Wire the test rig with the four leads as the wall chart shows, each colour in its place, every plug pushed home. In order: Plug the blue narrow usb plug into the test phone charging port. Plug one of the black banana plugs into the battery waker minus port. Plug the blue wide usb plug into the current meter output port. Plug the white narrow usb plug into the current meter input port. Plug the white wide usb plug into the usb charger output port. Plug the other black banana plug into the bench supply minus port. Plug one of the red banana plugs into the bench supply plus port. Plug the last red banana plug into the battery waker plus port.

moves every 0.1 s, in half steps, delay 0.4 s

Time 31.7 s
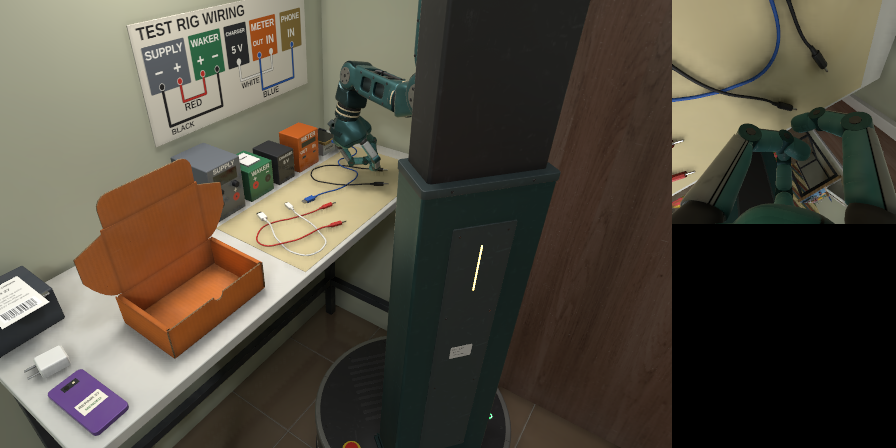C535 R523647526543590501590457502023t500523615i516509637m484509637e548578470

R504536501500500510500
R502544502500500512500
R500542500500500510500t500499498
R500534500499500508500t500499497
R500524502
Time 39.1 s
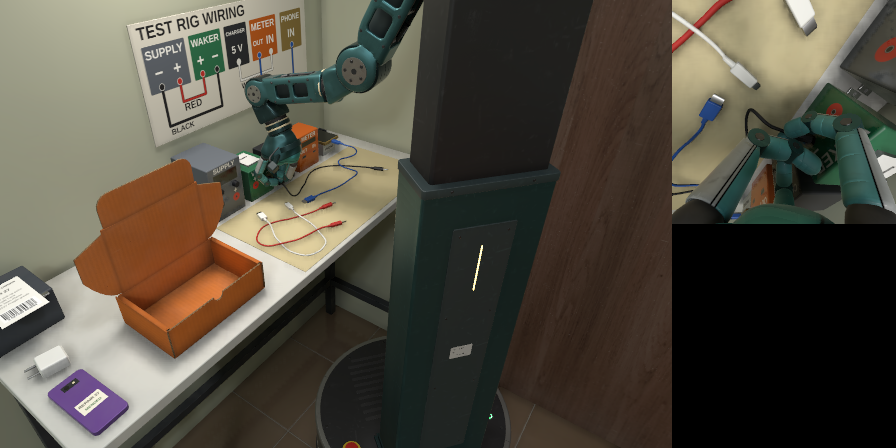C535 R464653515484598513423479560016t500530606i508505633m492505633e514570490

R506502497
R506500497
hold
hold
R502502500t500490514i500500504m501500504
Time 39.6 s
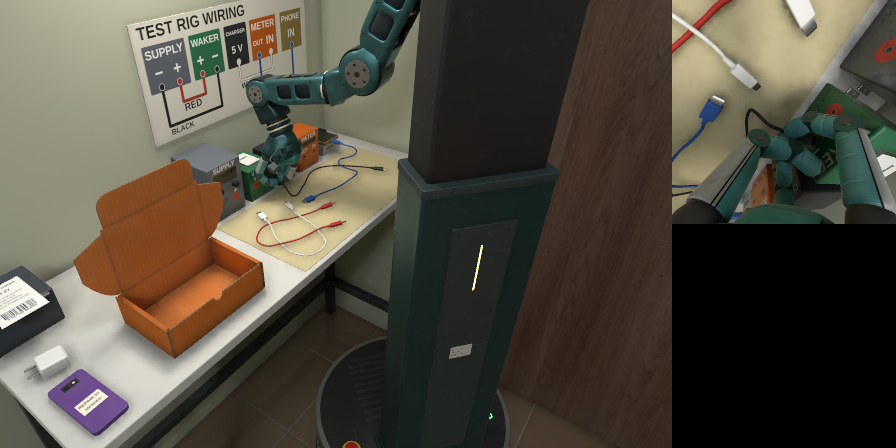C535 R464653515482597514423477560016t500529604i508505633m491505633e517571488

R498502502t500463530i505503504m495503504
R498500502t500459529i509505504m491505504
R498500502i510506502m490506502
R502496498500500502500t500481510i505503500m495503500
R509492492503500506500t500483508i500500499m500500499
R518478487510500512500t500485506
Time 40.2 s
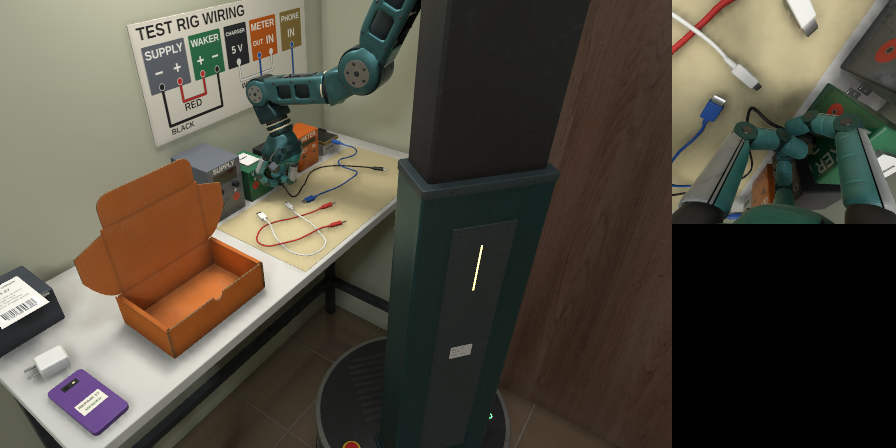C535 R464652515483598514423478560005t500509625i510506636m490506636e516571489

R527464481516498520500t500488504
R535454478523492526500
R537454479528482532500t500504499
R536470487525464528500t500507498
R534488498522446519500
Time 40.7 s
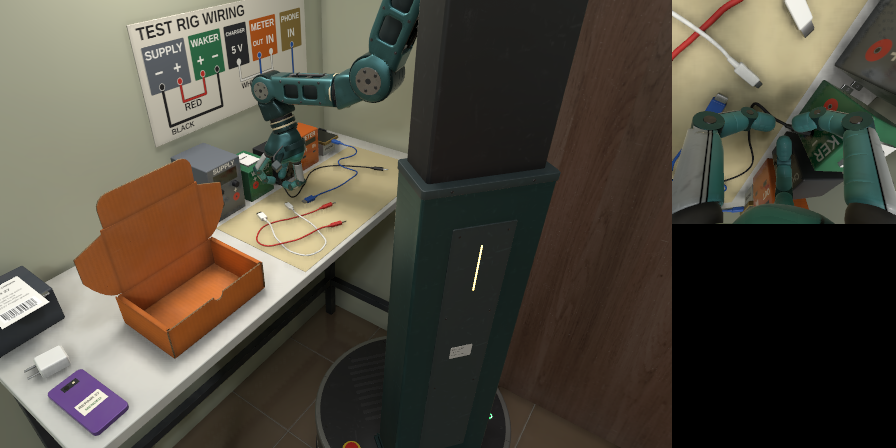C535 R466649514477595519424470558023t500478638i516509637m484509637e522574485

R533500504519434507500
R534504506518430497500t500501499
R534502506518430489500
R533502504520430484500
R531504505514430485500
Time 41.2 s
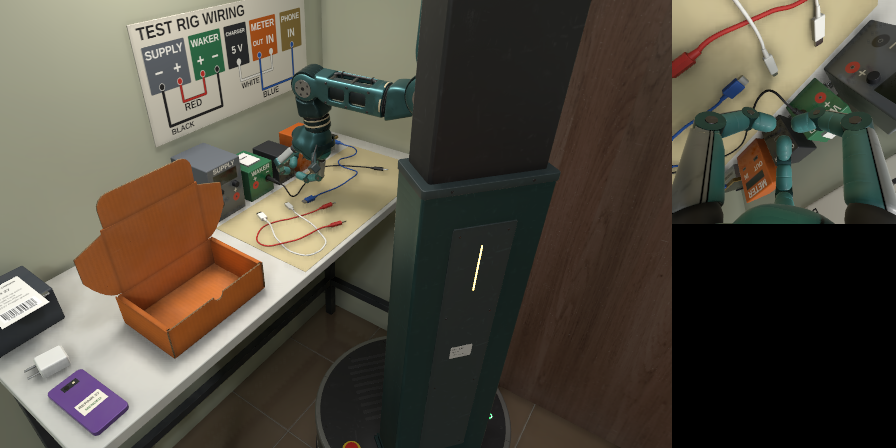C535 R474641511449583524421444525020t500481637i516509637m484509637e547578473

R529510505501432486500
R527518505489438484500
R523524504480446481500
R515522503481460483500
R509514503485474486500
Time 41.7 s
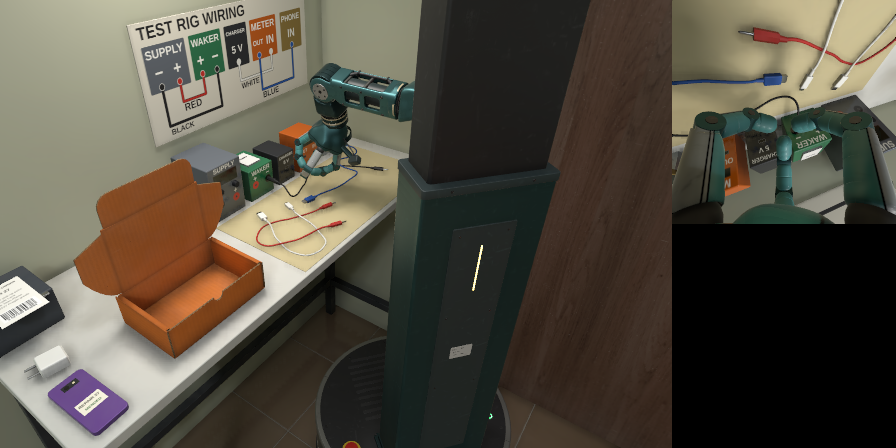C535 R483642512449586501419453464020t500482636i516509637m484509637e553578469

R506506499493486493500
hold
hold
hold
Rt500505506
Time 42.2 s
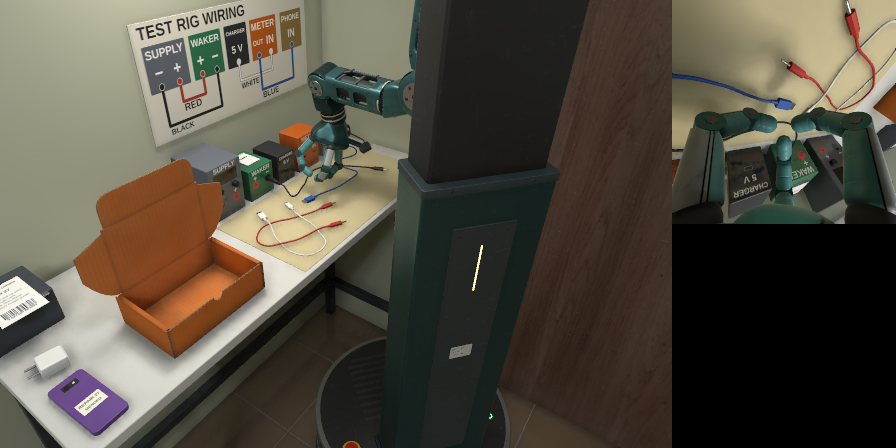C535 R488647512466590472431456442020t500482636i516509637m484509637e545578474

R498500502t500507507
Rt500513500
Rt500519489
Rt500519488
Rt500518487
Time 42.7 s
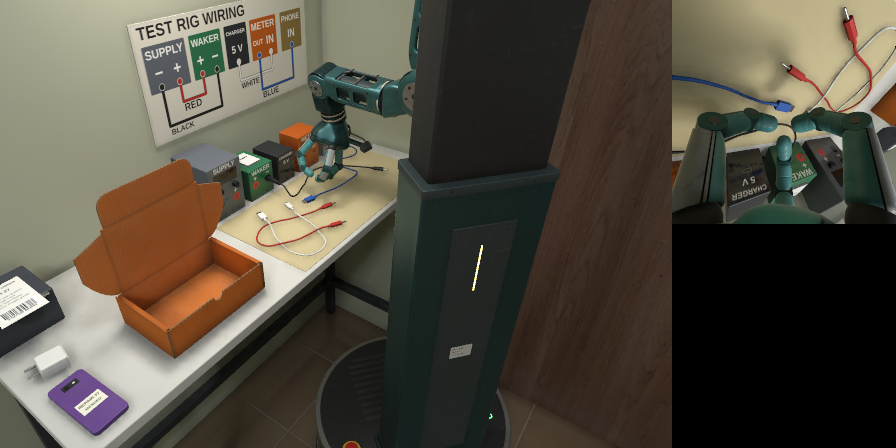C535 R488647512467590472432456441018t500484640i516509637m484509637e545578474

Rt500516485
Rt500515484
Rt500514485
Rt500512487
Rt500508491
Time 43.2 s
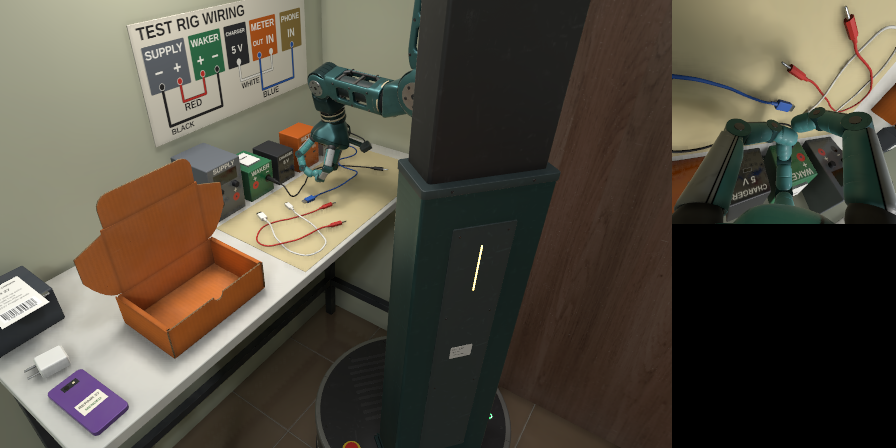C535 R488647512466590472432456441014t500510628i516509637m484509637e544578475

hold
R500502500500500498500
R500510500505500493500
R500522500510500488500
R500536498515500481500
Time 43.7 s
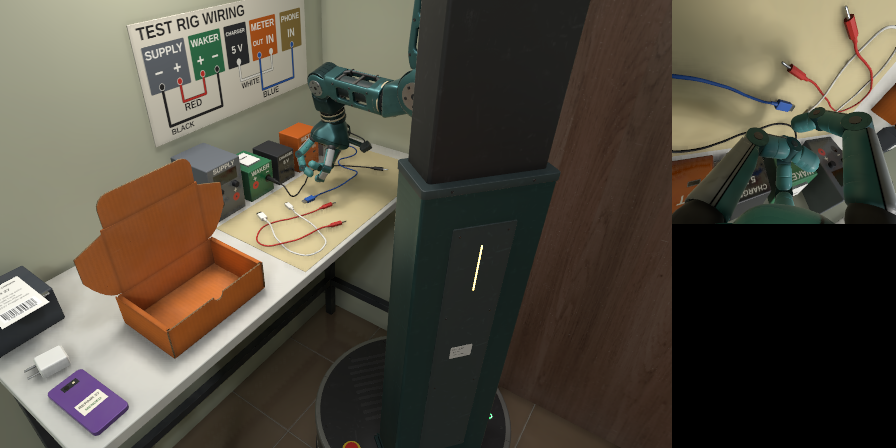C535 R488647512466590472432456441027t500529607i516509637m484509637e544578475

R500542498518500476500t500499498
R500540500515500483500t500499497
R500534500508500490500
R500524500
R500514500
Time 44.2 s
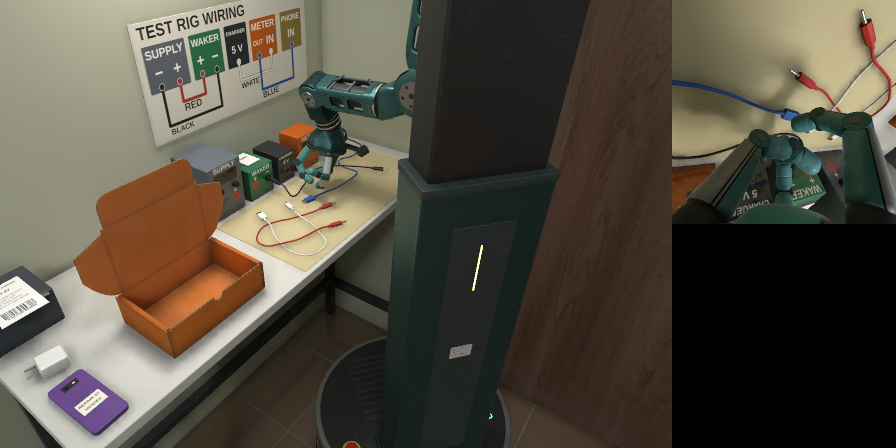C535 R488653512477595479428469438027t500530606i516509637m484509637e543578476

R500508500t500500501
hold
Rt500501502
Rt500501503
Rt500501502i493496502m507496502
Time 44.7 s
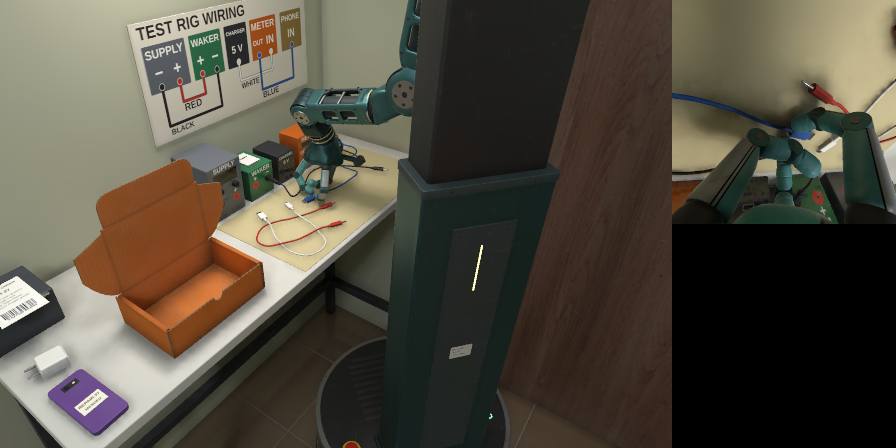C535 R489660512483597485426477437027t500529603i516509637m484509637e539578477

Rt500499498i493496501m507496501
Rt500499497i489493491m511493491
Ri488493490m512493490
Ri489494490m511494490
Ri489494490m511494490
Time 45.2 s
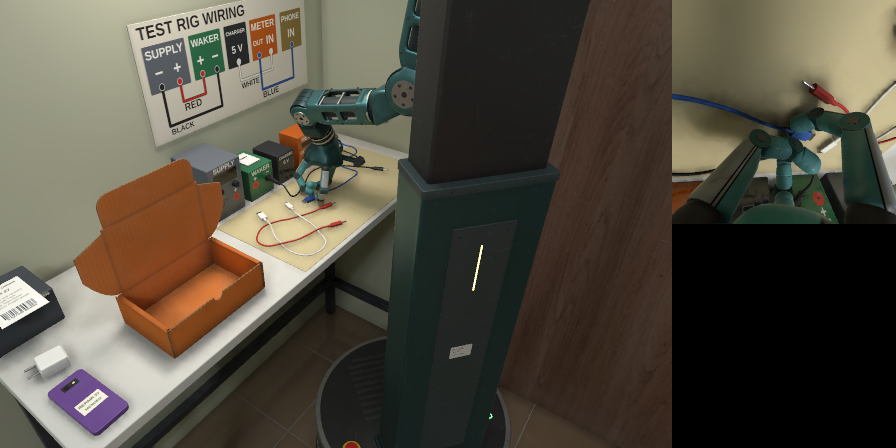C535 R488660512483597485426477437024t500530607i513508638m486508638e539578478

Rt500500501
hold
Rt500501502
Rt500501502
hold
hold
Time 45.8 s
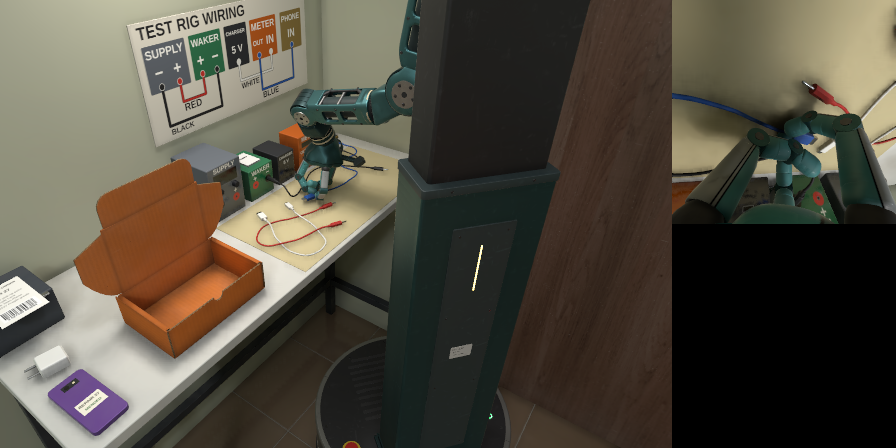C535 R488660512483597485426477437016t500529604i508505634m492505634e539578478

R500492500498500502500
R500480502499500504500
R503466504497504509500
R503454508500512514500
R505446517510524521500
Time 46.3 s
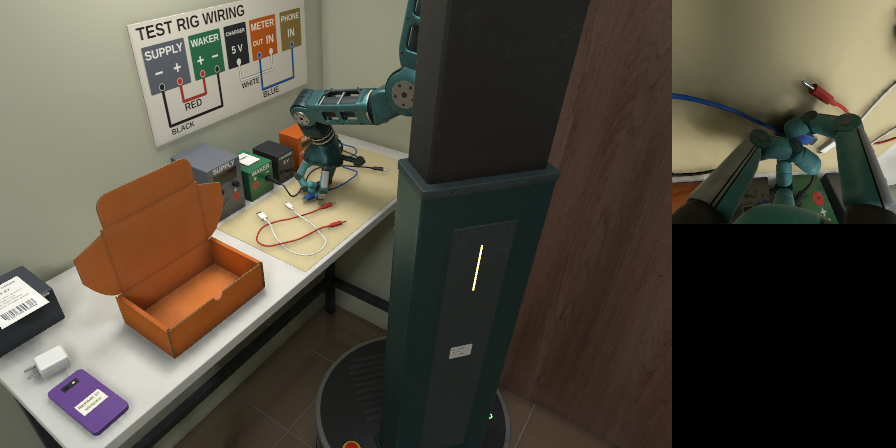C535 R488660512483597485426477437016t500530606i508505634m492505634e539578478

R505442526519538525500
R506450533522550522500
R507462539518556519500
R506478546507562517500
R506492548497564515500
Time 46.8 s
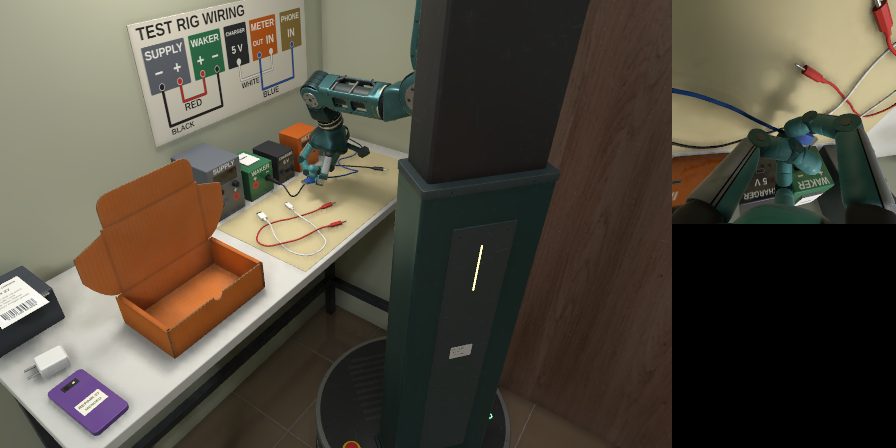C535 R489648515469595491422469445016t500530606i508505634m492505634e545578474

R506500548492566514500
R506504546490566512500
R506510546485566507500
R506518544478562502500
R501524538473554497500
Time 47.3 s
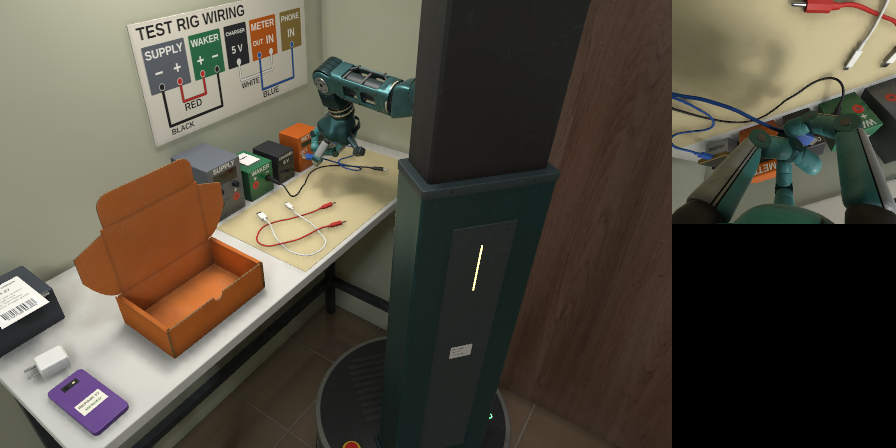C535 R490641527457588520410459490016t500530606i508505634m492505634e549578471

R496530533470544491500
R490532524473526483500
R487528517476512478500
R488520510482504479500
R493512505489500486500
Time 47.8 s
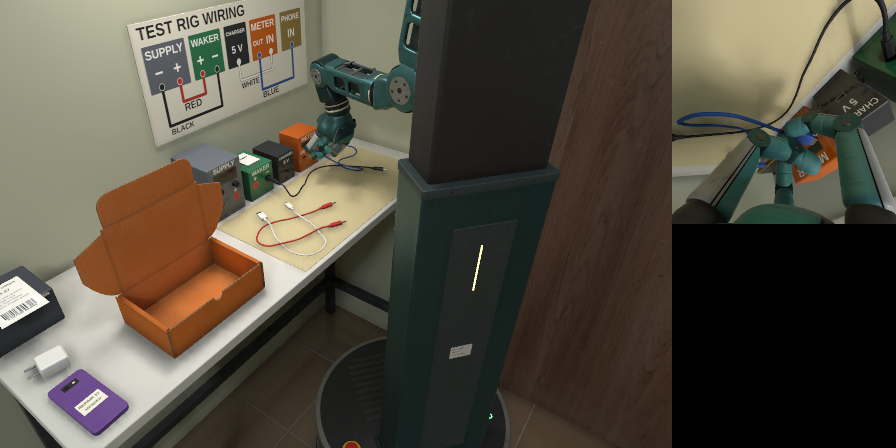C535 R491646538469592525421460546016t500530606i508505634m492505634e540578481

R498506500495498493500
hold
hold
hold
hold
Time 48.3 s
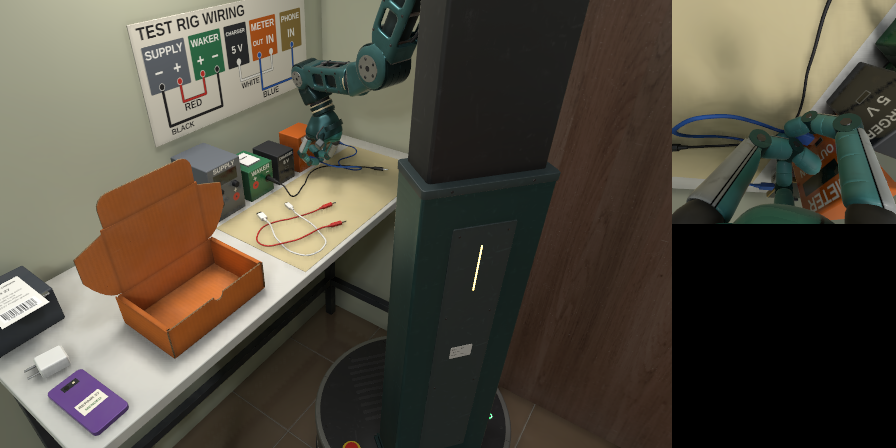C535 R489652541485598511421481558016t500530606i508505634m491505634e525572497

R495502505500504498500
R491500508499506494500
R489500508
R491500508500502500500
R488500510503502508500
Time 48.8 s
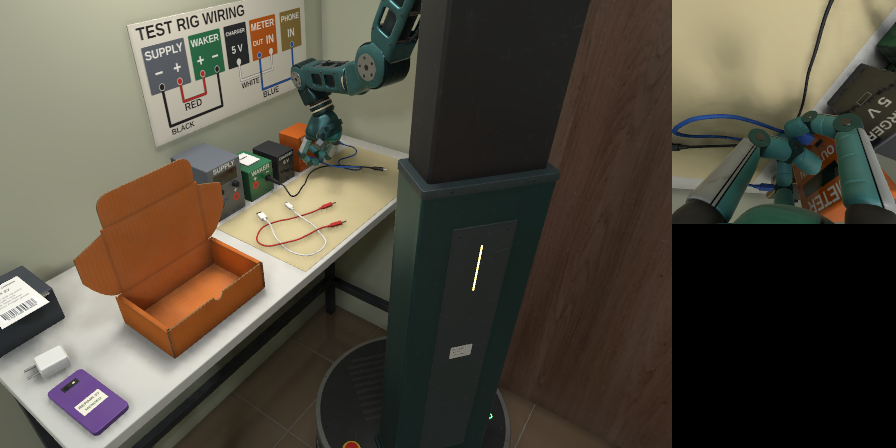C535 R489652541486598511420482558016t500530606i508505634m491505634e525572498

R482498515508500511500
R479496518508500509500
R475494521t500499498
R475494521
Rt500499499
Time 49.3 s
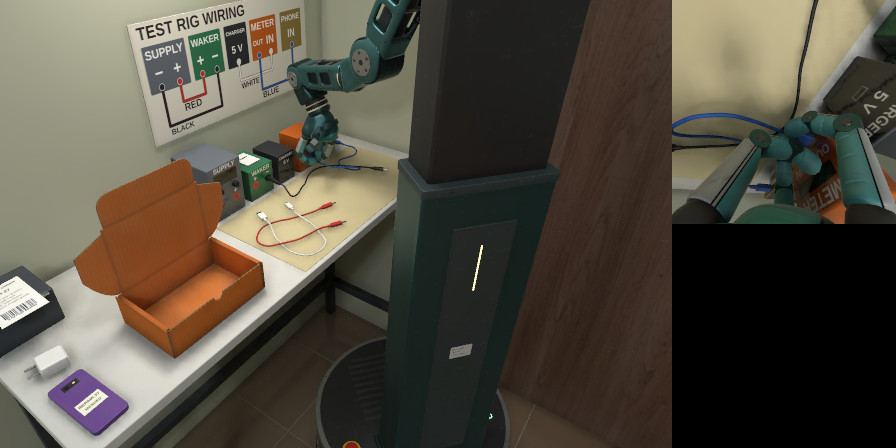C535 R487652543486598512422482560016t500530606i508505634m491505634e522570500

R489498508503498504500t500500501
R496498503
R502498500t500501502
R504500497
R503500495
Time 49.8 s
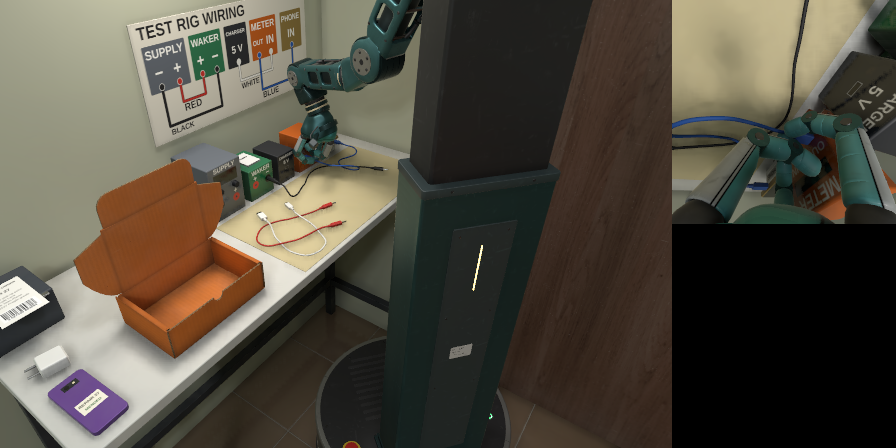C535 R486652544484598514423479560016t500529604i508505634m491505634e522570501

hold
R504500497
hold
Rt500489511i500500503m501500503
R500500500t500462528i505503504m495503504
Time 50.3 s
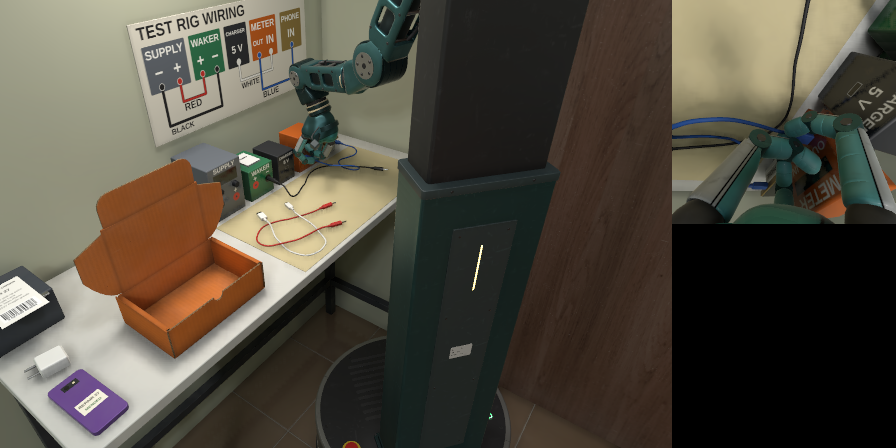C535 R486652544483597515423477559016t500530607i508505634m491505634e524571499

R498500502t500458526i509505503m492505503
R496500503i509505502m491505502
R498498500t500484507m495503500
R502496498500500502500t500487505i503502500
R507490495503500504500t500488504i499500499m501499499
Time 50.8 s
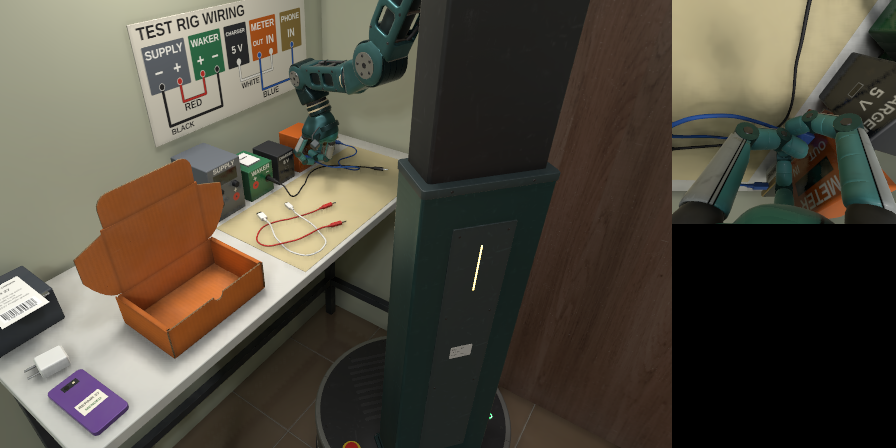C535 R486652544483597514423478559006t500509625i510506637m489506637e524571499

R516476489510500512500t500489504i498499499
R523462482518500521500t500494502
R525456467524502530500t500501500
R516456454529506536500t500505498
R497472436527510540500t500506498
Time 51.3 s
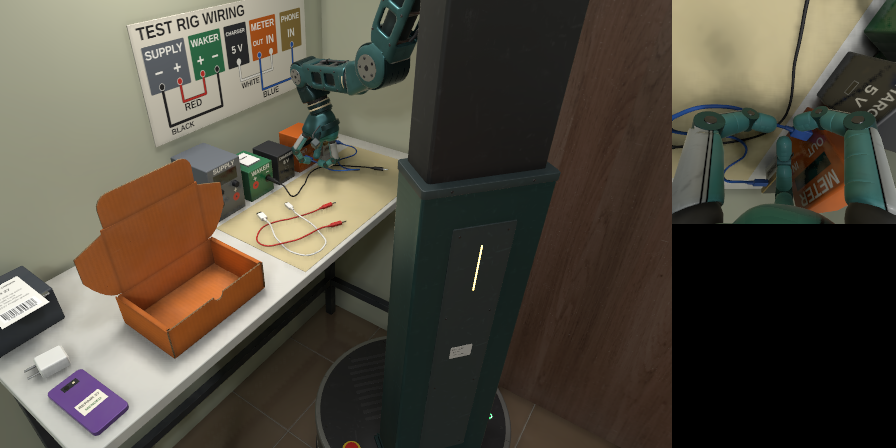C535 R486650544481597516423475559024t500480637i518510637m483510637e525572497

R477490417521516541500
R465502405505520538500
R457506398489522530500
R456508400480520514500
R457512404477516494500
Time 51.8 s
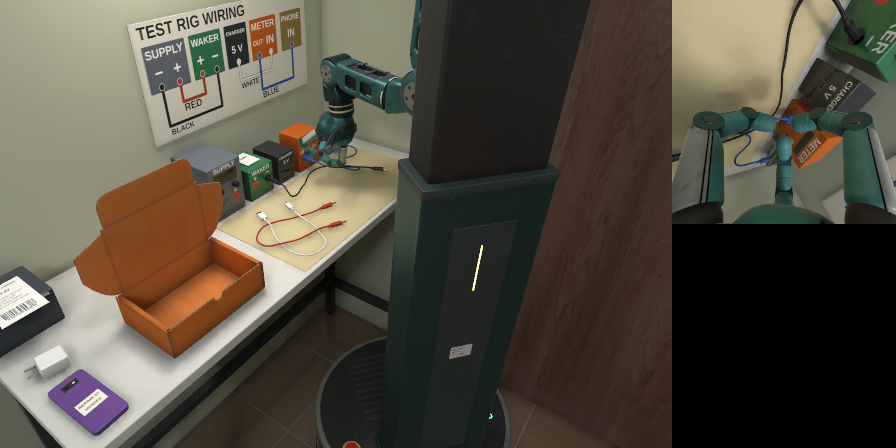C535 R489641532456581537439442554021t500481637i516509637m484509637e545578474

R460518414481514475500
R466524425487512464500
R474520446492508467500
R484514466496504476500
R493506485498502488500
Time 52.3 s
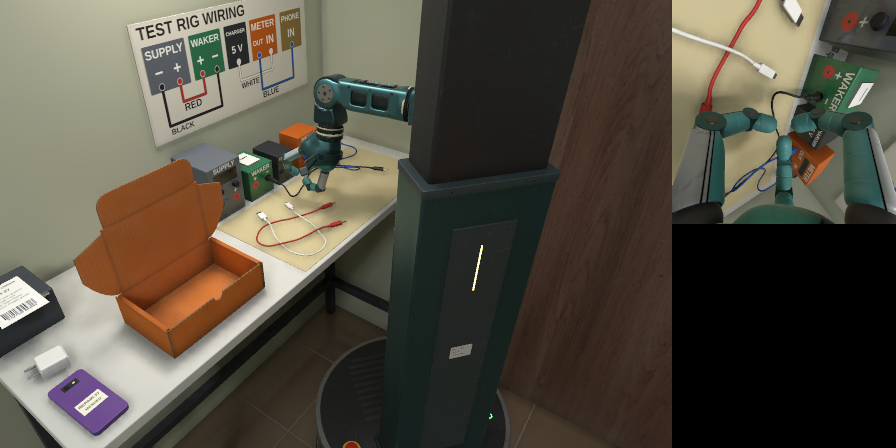C535 R479643506454581538456443570020t500482636i516509637m484509637e557577467

hold
hold
R500500500
Rt500505506
Rt500507507
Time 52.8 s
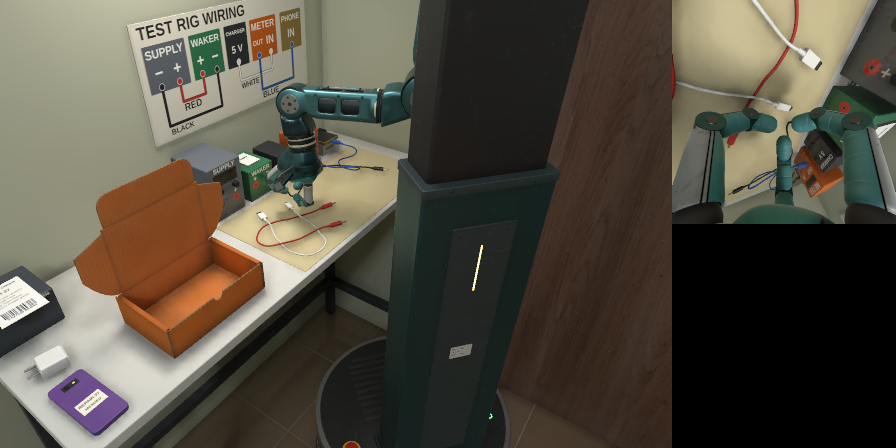C535 R475647496475590537450456574020t500482636i516509637m484509637e544578473

Rt500513500
Rt500519489
Rt500519488
Rt500518487
Rt500516485
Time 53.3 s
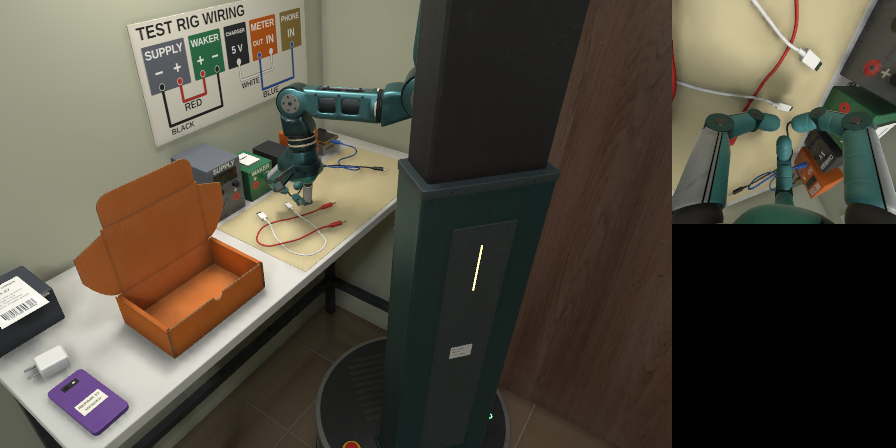C535 R475647496475590536450456574016t500487642i516509637m484509637e544578473

Rt500515484
Rt500514485
Rt500512487
hold
hold
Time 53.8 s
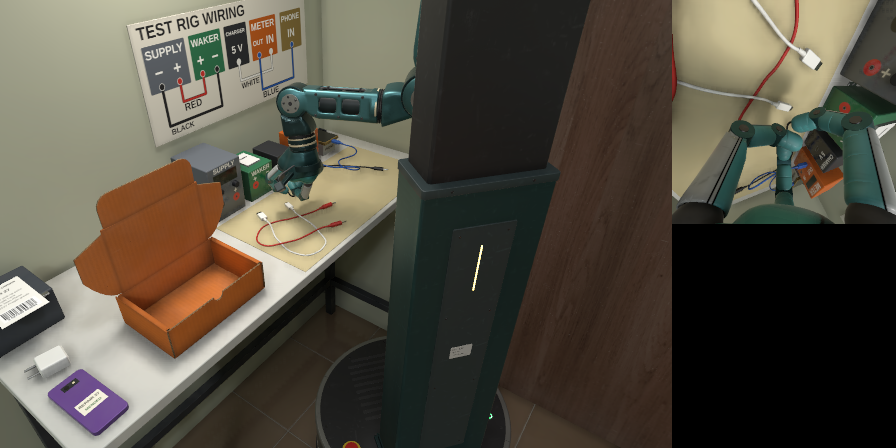C535 R475647496475590536450456574018t500515622i516509637m484509637e544578473

R500510500493500495500
R500522500486502490500
R498534500479502485500
R498542500477502484500
R498540500481502487500t500499498
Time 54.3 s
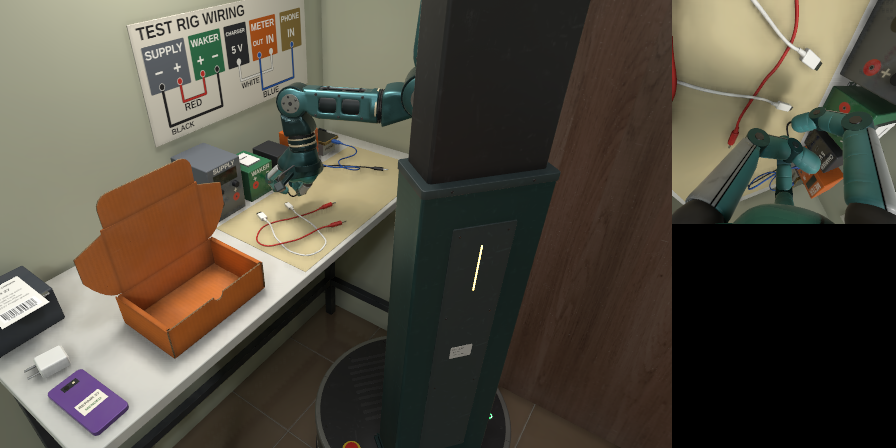C535 R475647496475590536450456574028t500529607i516509637m484509637e544578473

R500534500488502492500t500499497
R502524500
R502514500
R500506500
R500502500t500500501
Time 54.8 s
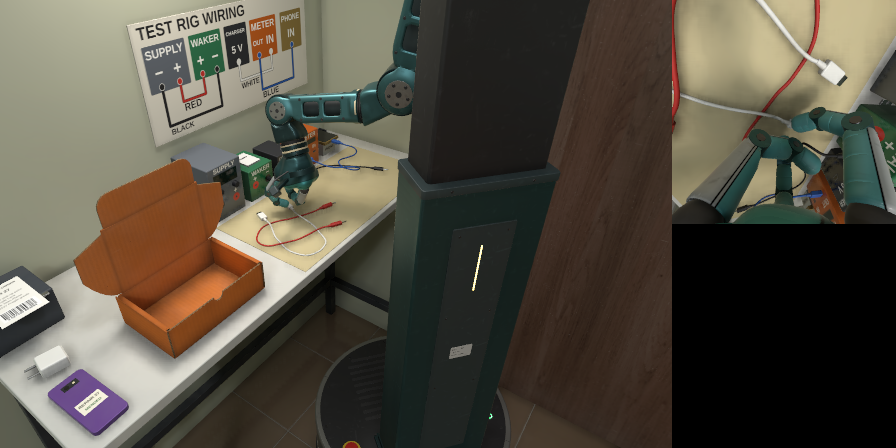C535 R475657496487597521447475581027t500529606i516509637m484509637e534577477

hold
Rt500501502
Rt500501502i493496502m507496502
Ri493496501m507496501
Rt500499498i489493491m511493491
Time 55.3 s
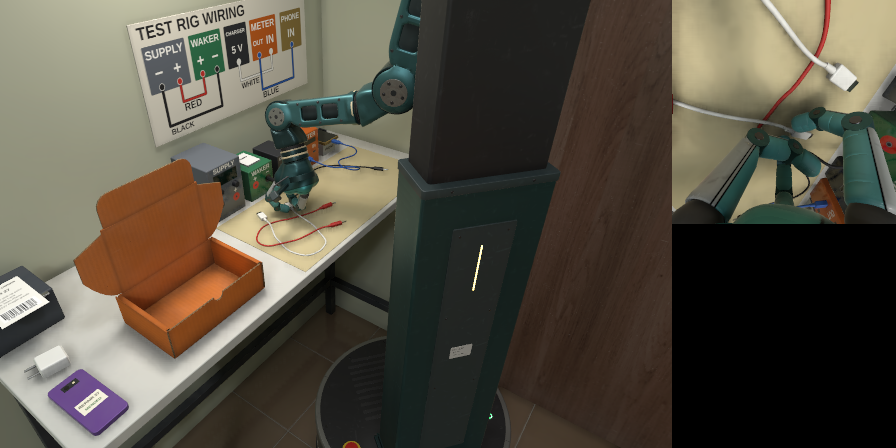C535 R475660496487597520447477581027t500529604i516509637m484509637e531577478

Ri488493490m512493490
Ri489494490m511494490
Ri489494490m511494490
hold
hold
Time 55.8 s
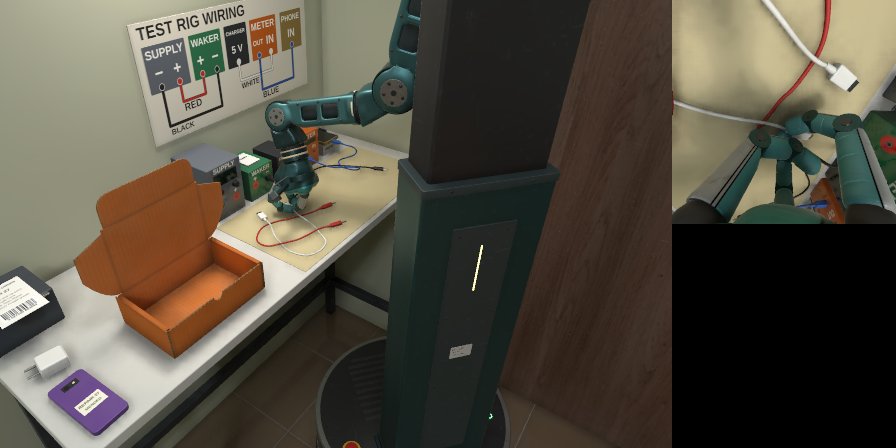C535 R475660496487597520447477581016t500529605i509505635m491505635e532577478

Rt500501501
hold
Rt500501502
hold
hold
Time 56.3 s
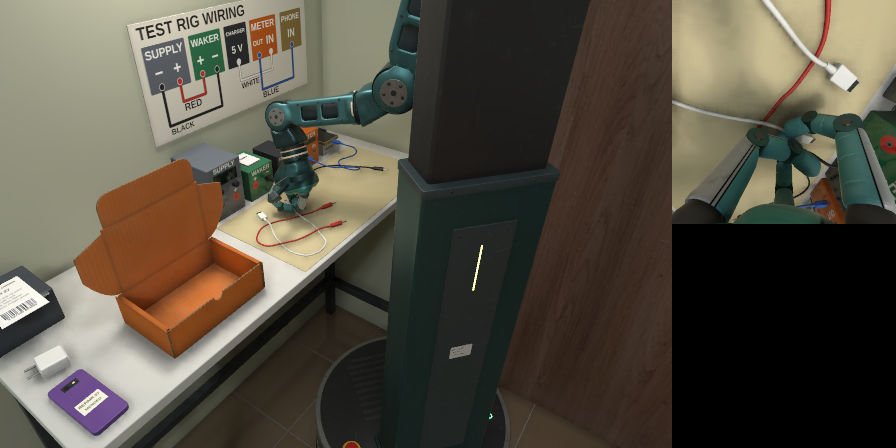C535 R475660496487597520447477581015t500528604i508505634m491505634e532577478

R500492500502500502500
R500482500505500503500
R503468506508498509500
R507456515511498518500
R516446536514496534500
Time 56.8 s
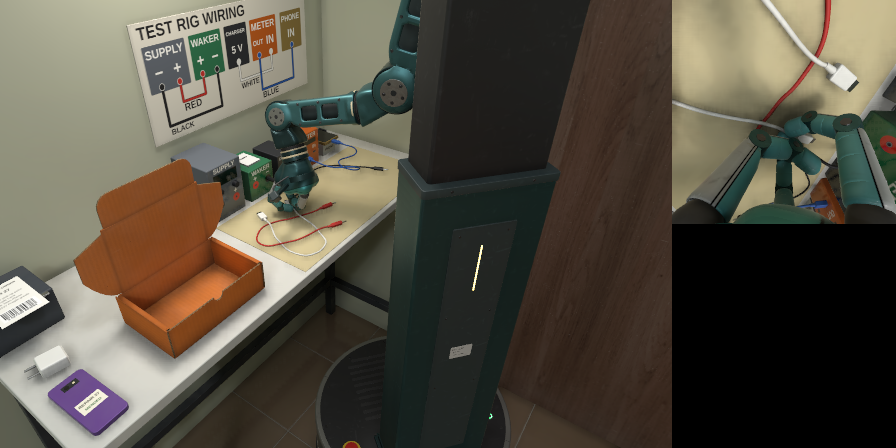C535 R475660496487597520447476581016t500530606i508505634m491505634e532577478

R526444554516494546500
R535450571518492544500
R537462583522490533500
R539478593529486513500
R539492597532484494500
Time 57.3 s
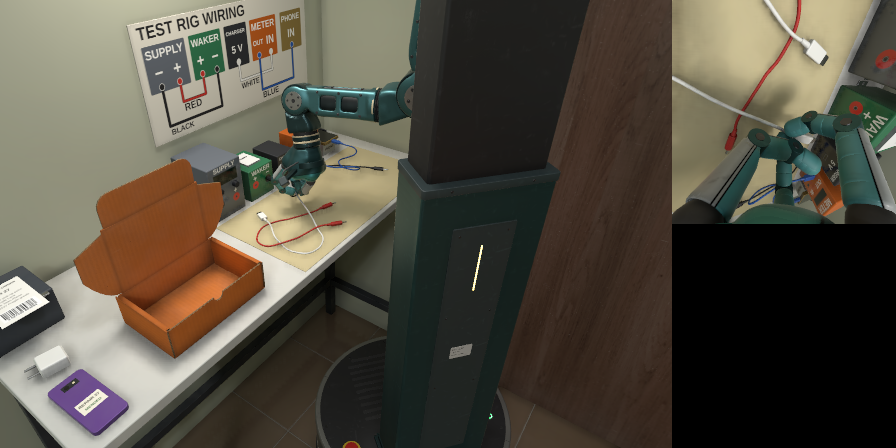C535 R476649501469591528451460578016t500530606i508505634m491505634e543578474

R542500598529484481500
R542504600524482473500
R541510596507482470500
R540518590488486470500
R530526578474490468500
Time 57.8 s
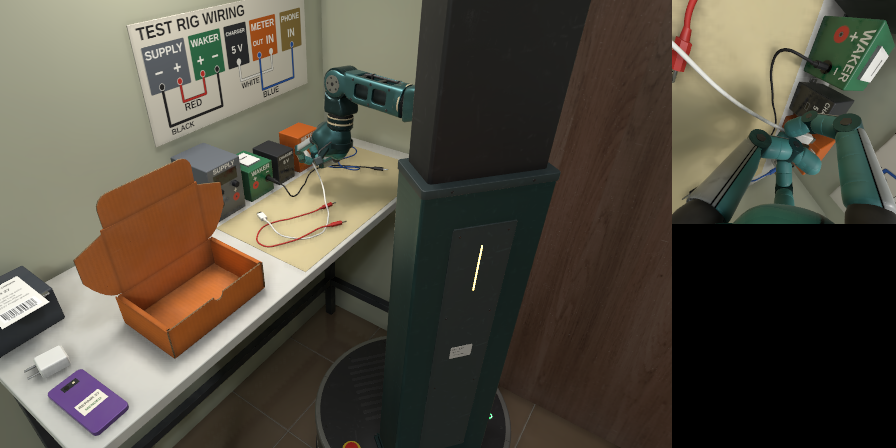C535 R486641524451578540450438560016t500530606i509505634m491505634e554578466

R517530562468492467500
R501528540468496467500
R492526522472498468500
R490520510481500475500
R493512505489500484500
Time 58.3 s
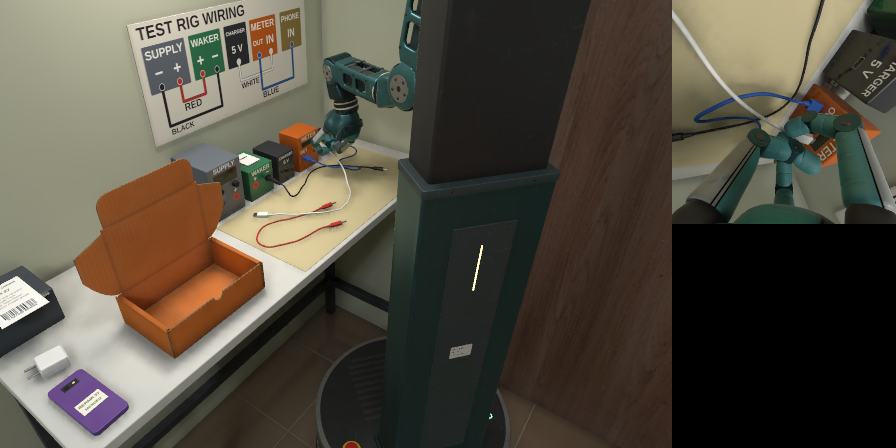C535 R496646547467590529428456554016t500530606i509505634m491505634e540578482

hold
hold
R500500498
hold
hold
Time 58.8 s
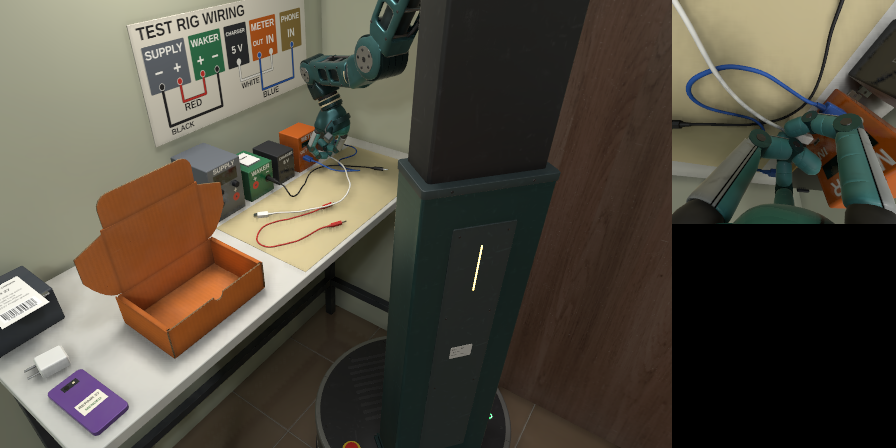C535 R495652551488599511421483558016t500530606i509505634m491505634e525570503

hold
R497502505498502498500
R495504509496502499500
R494502509
R491500508
R487500508505500505500
